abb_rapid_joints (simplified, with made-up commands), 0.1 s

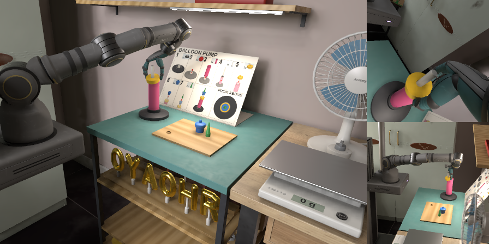R joints 30 68 62 27 -20 109 -103, 549 -58 1054, 0 0 -100, -27 96 0, 53, tips 13 8 105, 17 70 107, 3 77 106. Torso joints 580. Base. Camera -267 -778 1300, 76 53 -38, 58 -81 5
MoveAbsJ [30.1,68.4,62.2,27.5,-19.6,108.9,-103.0], v10, fine, tool0;
g_MoveTo 52.8;
Set_thumb [13.5,8.0,104.7];
Set_index [17.4,70.2,107.2];
Set_middle [3.1,76.6,105.7];
Set_torso [580.0];
Set_base [0.0,0.0,0.0];

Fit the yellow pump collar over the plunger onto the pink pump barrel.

MoveAbsJ [31.6,67.6,62.4,30.2,-19.1,107.1,-101.7], v150, fine, tool0;
g_MoveTo 56.7;
Set_thumb [12.5,6.9,104.7];
Set_index [17.4,81.4,105.7];
Set_middle [3.1,72.2,105.7];
Set_base [0.0,-0.1,0.0];
